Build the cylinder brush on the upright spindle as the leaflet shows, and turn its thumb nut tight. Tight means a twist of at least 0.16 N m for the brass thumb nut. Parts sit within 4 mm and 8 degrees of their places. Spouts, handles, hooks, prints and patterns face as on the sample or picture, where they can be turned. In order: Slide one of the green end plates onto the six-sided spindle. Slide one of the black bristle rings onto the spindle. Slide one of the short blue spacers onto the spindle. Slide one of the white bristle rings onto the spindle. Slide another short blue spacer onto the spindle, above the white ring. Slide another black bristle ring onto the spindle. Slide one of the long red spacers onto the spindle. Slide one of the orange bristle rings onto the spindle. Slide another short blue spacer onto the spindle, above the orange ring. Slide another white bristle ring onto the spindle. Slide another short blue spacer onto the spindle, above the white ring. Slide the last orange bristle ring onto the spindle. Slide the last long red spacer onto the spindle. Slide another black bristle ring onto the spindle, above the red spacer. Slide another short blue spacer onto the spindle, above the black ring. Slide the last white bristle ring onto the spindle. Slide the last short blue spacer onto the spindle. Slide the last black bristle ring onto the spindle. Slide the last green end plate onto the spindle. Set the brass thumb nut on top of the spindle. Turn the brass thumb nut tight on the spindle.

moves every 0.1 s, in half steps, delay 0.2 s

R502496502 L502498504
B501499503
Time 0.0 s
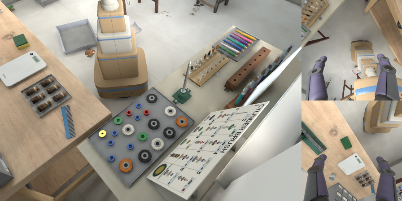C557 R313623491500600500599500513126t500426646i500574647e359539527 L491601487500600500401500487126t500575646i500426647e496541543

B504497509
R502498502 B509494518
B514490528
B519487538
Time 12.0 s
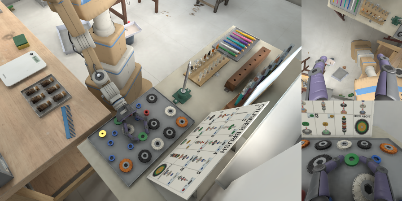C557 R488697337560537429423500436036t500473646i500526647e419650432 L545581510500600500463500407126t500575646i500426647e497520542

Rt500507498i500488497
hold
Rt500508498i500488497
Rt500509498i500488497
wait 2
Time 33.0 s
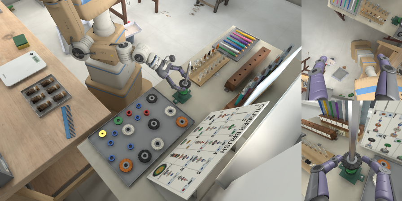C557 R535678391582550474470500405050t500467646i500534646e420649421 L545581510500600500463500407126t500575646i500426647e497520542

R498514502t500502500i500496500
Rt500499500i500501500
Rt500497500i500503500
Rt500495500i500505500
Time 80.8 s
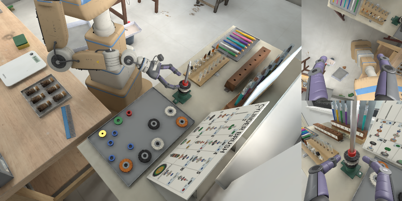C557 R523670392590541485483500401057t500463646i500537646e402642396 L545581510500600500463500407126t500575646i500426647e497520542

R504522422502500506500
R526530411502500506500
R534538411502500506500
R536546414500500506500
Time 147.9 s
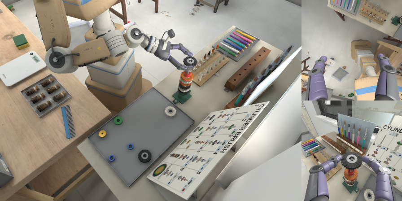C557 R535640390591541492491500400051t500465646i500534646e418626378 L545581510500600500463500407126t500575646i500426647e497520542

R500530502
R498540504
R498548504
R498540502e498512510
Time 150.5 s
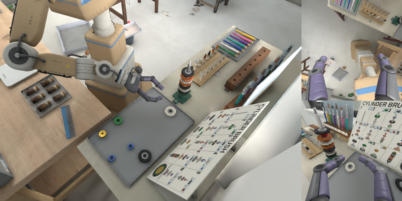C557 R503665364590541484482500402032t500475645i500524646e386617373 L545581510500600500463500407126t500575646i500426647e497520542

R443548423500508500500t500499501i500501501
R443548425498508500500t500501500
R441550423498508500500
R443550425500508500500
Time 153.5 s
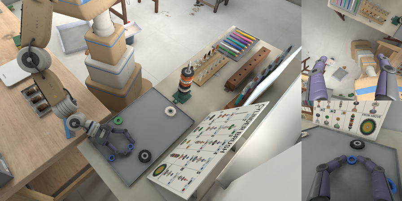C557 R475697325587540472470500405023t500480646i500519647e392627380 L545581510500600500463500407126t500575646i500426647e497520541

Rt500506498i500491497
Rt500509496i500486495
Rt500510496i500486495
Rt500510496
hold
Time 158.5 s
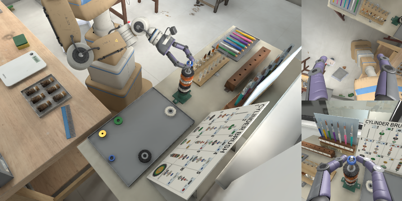C557 R535643391582540459455500411021t500480646i500518647e431628384 L545581510500600500463500407126t500575646i500426647e497520542

R498528504t500504499i500495499e498506506
R498514504t500501500i500498500
Rt500499500i500501500
Rt500497500i500503500
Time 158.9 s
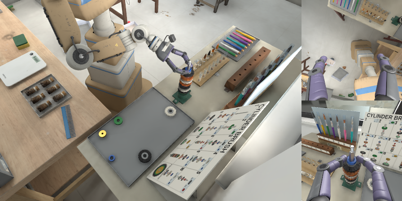C557 R535651391582540459455500411022t500480646i500519647e430630386 L545581510500600500463500407126t500575646i500426647e497520542

Rt500495500i500505500
Ri500505499
hold
Ri500501500
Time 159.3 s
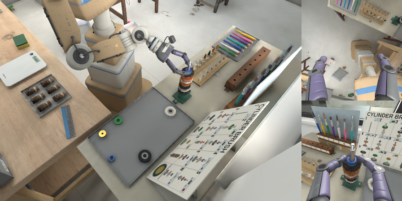C557 R535651391582540459455500411030t500476647i500522647e430630386 L545581510500600500463500407126t500575646i500426647e497520542

Rt500500499
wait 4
R498496502
hold
hold
hold
R481492511t500488500i500512499
R461490520t500487500i500513499
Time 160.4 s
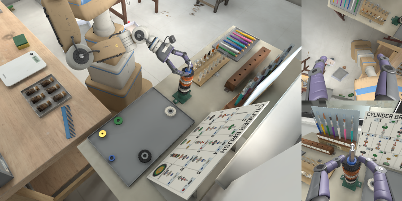C557 R535651391582540459455500411033t500475646i500524647e430630386 L545581510500600500463500407126t500575646i500426647e497520542

R439492525500498500500
R431500519500494500500i500506500e469492479
R448522490498486500500e444466447
R474546461498480500500e429448435
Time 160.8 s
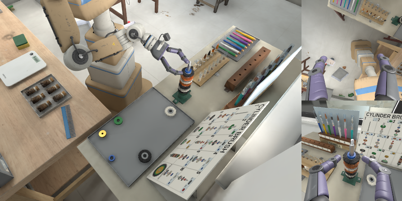C557 R526650394582541461457501410057t500463646i500536646e425629383 L545581510500600500463500407126t500575646i500426647e497520542

R485570443500476500500e431446443
R489580439502472500500
R489586439502472502500
R489588439502472502500
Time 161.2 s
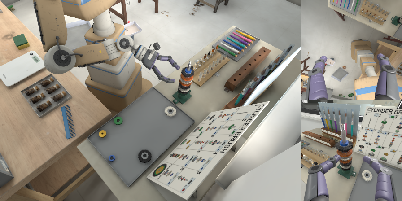C557 R521661386587540471469500405059t500462646i500538646e413620372 L545581510500600500463500407126t500575646i500426647e497520542

R491588442500474502500
R493586444500476500500
R494576454500480500500
R496556466500484500500
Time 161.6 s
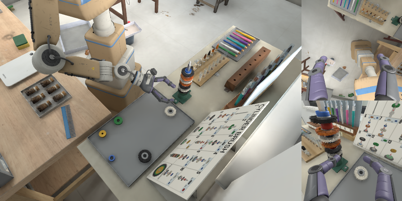C557 R520680374591540488487500401059t500462646i500538646e411620372 L545581510500600500463500407126t500575646i500426647e497520542

R497534480
hold
R498498502
hold
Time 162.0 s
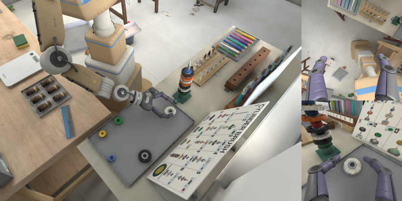C557 R519691367592540497497501400059t500462646i500538646e414623375 L545581510500600500463500407126t500575646i500426647e497520542

hold
R498506502
R498520500500498502500
R498528502
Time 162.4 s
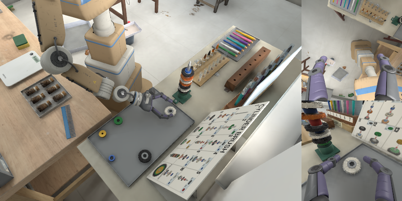C557 R519691367592540497496500400059t500462646i500538646e414624375 L545581510500600500463500407126t500575646i500426647e497520542

R498526502
R498516504
hold
hold
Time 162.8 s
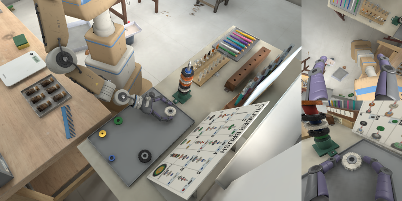C557 R519697367591541498497500400059t500462646i500538646e416627378 L545581510500600500463500407126t500575646i500426647e497520542

R498498502t500505500i500495500
hold
Rt500505500
Rt500505500i500495500
R498498504500500500500t500501500i500497500
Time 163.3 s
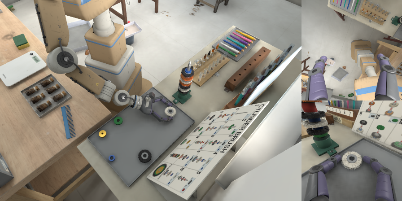C557 R519697367591541498497500400054t500466646i500536647e416627379 L545581510500600500463500407126t500575646i500426647e497520542

Rt500504500i500492499
Rt500507499i500486498
Rt500508498i500485497
Rt500509498i500484497
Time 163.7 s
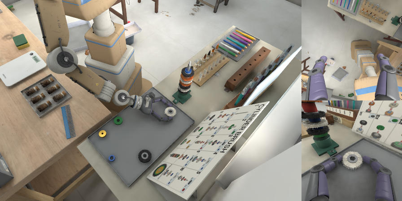C557 R519697367591541497497500400051t500468646i500535647e416627379 L545581510500600500463500407126t500575646i500426647e497520542

Rt500509498
Ri500485497
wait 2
R500492502
R500482502
R500462502
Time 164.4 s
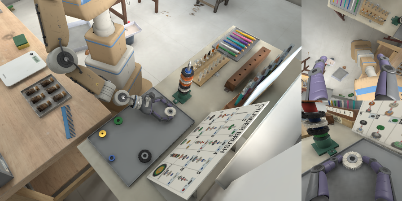C557 R519697367591541497497500400050t500468646i500535647e416627378 L545581510500600500463500407126t500575646i500426647e497520542

R500444504
R502422508
R505404514
R509390516
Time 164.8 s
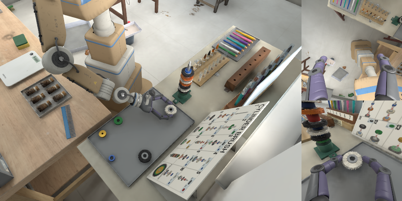C557 R519689367591541497497500400050t500468646i500535647e412621373 L545581510500600500463500407126t500575646i500426647e497520542

R511386519
R511388519
R511390521e493446474
R511388521500498500500
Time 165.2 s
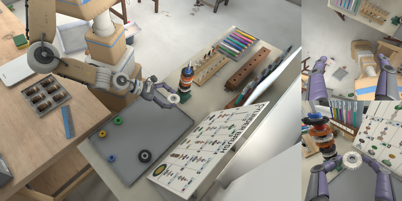C557 R521668370591541497497500400050t500468646i500535647e407610366 L545581510500600500463500407126t500575646i500426647e497520542

R511388521
R515396527
R522404537500498500500
R534432554
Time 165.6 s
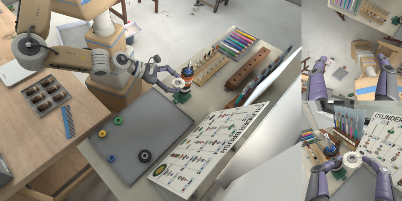C557 R524645374591541497497500400050t500468646i500535647e406600362 L545581510500600500463500407126t500575646i500426647e497520542

R543462566
R543488566
R535500558e553520514
R519502533
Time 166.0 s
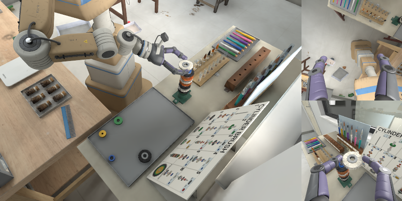C557 R531634385591541498498500400050t500468646i500535647e416602363 L545581510500600500463500407126t500575646i500426647e497520542

hold
R498498504
hold
hold
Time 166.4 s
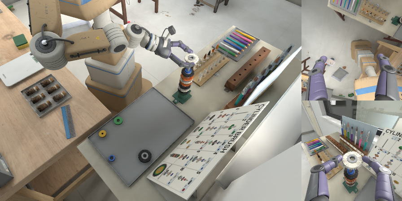C557 R535634390591541498498500400050t500468646i500535647e420603364 L545581510500600500463500407126t500575646i500426647e497520542

hold
R498506506500502498500
R498514506500506498500
R498520506
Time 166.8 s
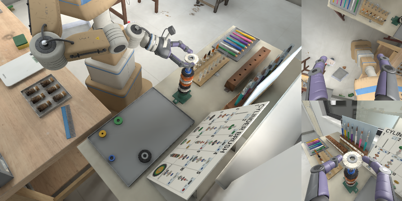C557 R535635391591541498498500400050t500468646i500535647e420604365 L545581510500600500463500407126t500575646i500426647e497520542

R498522504
R498524502
R498526502
R500530504
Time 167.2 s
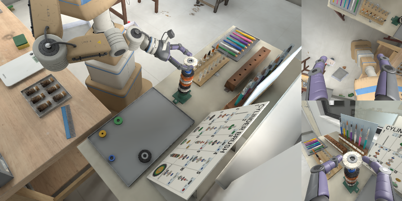C557 R535640391591541496495500400050t500468646i500535647e420607366 L545581510500600500463500407126t500575646i500426647e497520542

R498534504
R498532502
R498524502t500507499i500489498
R498512504t500502500i500496500
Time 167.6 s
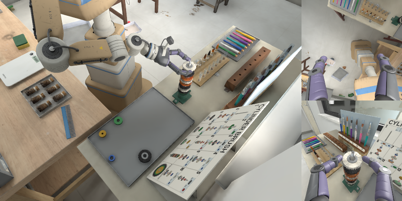C557 R535648391591540496496500400050t500468646i500535647e419611368 L545581510500600500463500407126t500575646i500426647e497520542

R498502504t500499500i500501500
Rt500497500i500503500
Rt500495500i500505500
Rt500492500i500506500
Rt500494500i500503500
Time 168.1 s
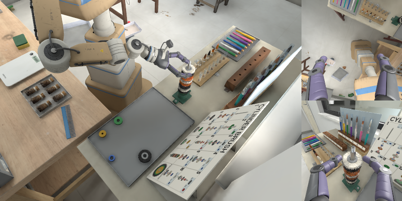C557 R535649391591540496495500400055t500466646i500537647e419612368 L545581510500600500463500407126t500575646i500426647e497520542

Rt500497500
Ri500499500
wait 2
R478492503
R454488504500502500500t500506500i500494500
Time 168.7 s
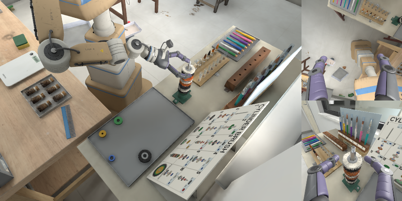C557 R535649391591540496495500400065t500459646i500540647e419612368 L545581510500600500463500407126t500575646i500426647e497520542

R430488493500506500500t500512500i500488500
R419494478500512500500t500512500i500488500e441476483
R422508454500522500500t500511500i500488500e444482489
R435524437500530500500t500504499i500494499e458494498
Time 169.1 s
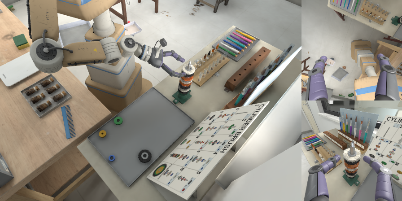C557 R524648389591541493493500400049t500467646i500533647e409608365 L545581510500600500463500407126t500575646i500426647e497520542

R441532427498534500500t500503500i500496500
R441534423498536500500t500503500i500495499
R439532423500536500500t500499500i500499500
R439532425500536498500t500503499i500494499
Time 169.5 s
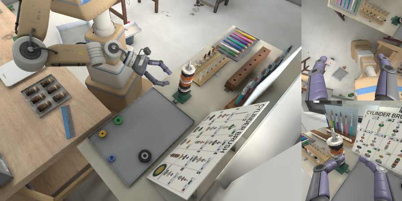C557 R510654375588541474472500404034t500474646i500525647e400607365 L545581510500600500463500407126t500575646i500426647e497520542

R437536423498538500500t500500501i500501500
R439538427498538500500t500500501
R439540429500536500500
R437542429500536500500e500518510
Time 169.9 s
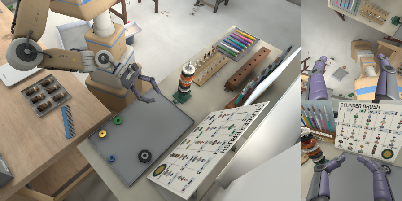C557 R498661359578541453449500414029t500476646i500522646e396610367 L545581510500600500463500407126t500575646i500426647e497520542

R439542431498536500500e504520510
R441542431498536500500
R439544431500536500500
R437544433500536500500
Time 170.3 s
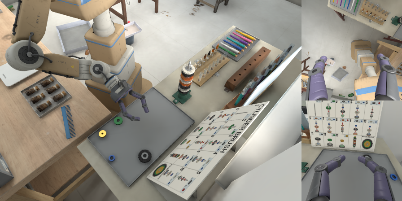C557 R485671343564541435429500430032t500475647i500524646e395613369 L545581510500600500463500407126t500575646i500426647e497520542

R437544433500536500500
R439544435500534500500
R439544435500534500500e497540528
R439544437500534500500e494552540
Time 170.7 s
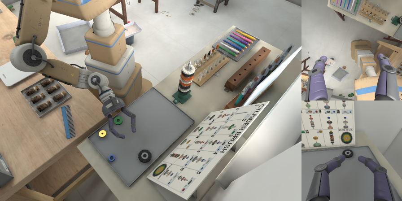C557 R471680328547540421414501449032t500475647i500524646e395618372 L545581510500600500463500407126t500575646i500426647e497520542

R446538447500528502500e496548538
R462526462500520502500e503534528
R481512481500512500500
R492502496
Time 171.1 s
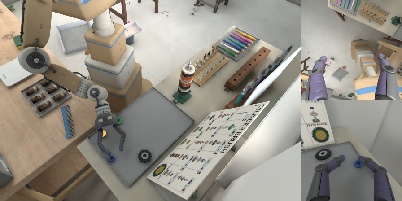C557 R460689315529541413405500469032t500475647i500524646e394627379 L545581510500600500463500407126t500575646i500426647e497520542

hold
hold
hold
hold
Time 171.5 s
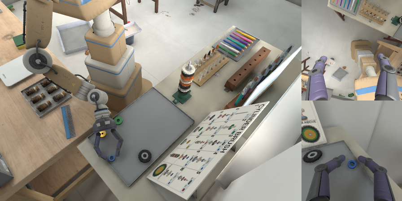C557 R458691313526541412404500472032t500475647i500524646e394627379 L545581510500600500463500407126t500575646i500426647e497520542

R502494502
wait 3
R504508504
R508518504e515526523
R508520504e515530527
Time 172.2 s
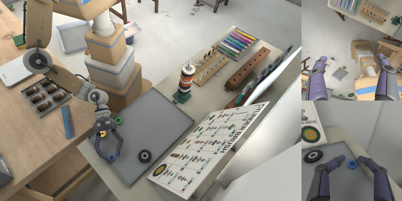C557 R458691313526541412404500472032t500475647i500524646e395628380 L545581510500600500463500407126t500575646i500426647e497520542

R502516504e511522523
R500508502e507514514
R502500502e506510510
R508498506e508510510
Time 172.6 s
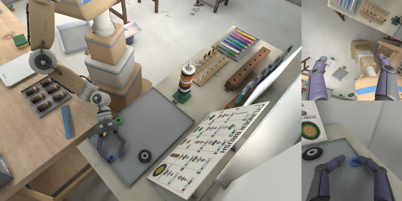C557 R460695313526541412404500472032t500475647i500524646e397633384 L545581510500600500463500407126t500575646i500426647e497520542

R514496507e511512513
R516496507e513512513
R516498507e514510511
R510496506i500499501e512508507
